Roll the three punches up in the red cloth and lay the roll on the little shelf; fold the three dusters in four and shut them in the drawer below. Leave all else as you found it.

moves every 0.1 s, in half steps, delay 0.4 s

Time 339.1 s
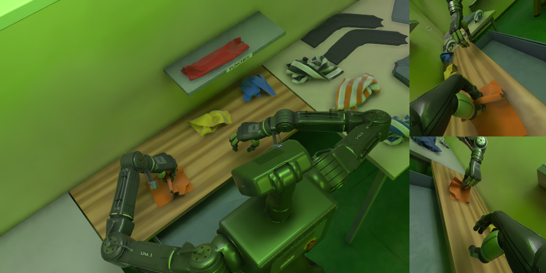C557 R513887491480598503403480512034t515522624i524571625m506572625r490540566l479539560e621840478 L445892464500600500416500446002t516467625i525451625m508450626r490457556l478458551e416849380

L510454483500498500500
L510456483500498500500
L508464482498498499500
L506472485
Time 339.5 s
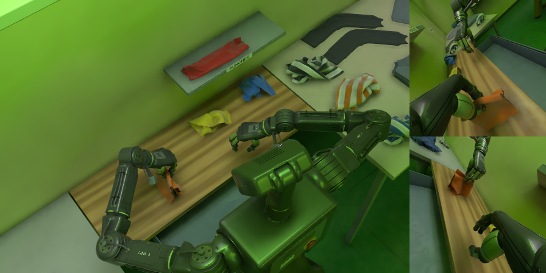C557 R513887491480598503403480512034t515522624i524571625m506572625r490540566l479539560e621840478 L446882462500600500417500445002t516467625i525451625m508450626r490457556l478458551e413844379

L504478489500498500500
hold
hold
L501498498
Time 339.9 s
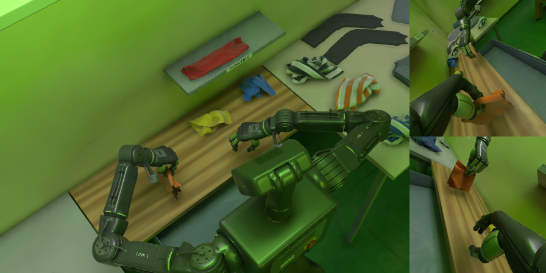C557 R513887491480598503403480512034t515522624i524571625m506572625r490540566l479539560e621840478 L448875459501600500417500444002t516467625i525451625m508450626r490457556l478458551e412842377

hold
hold
hold
hold
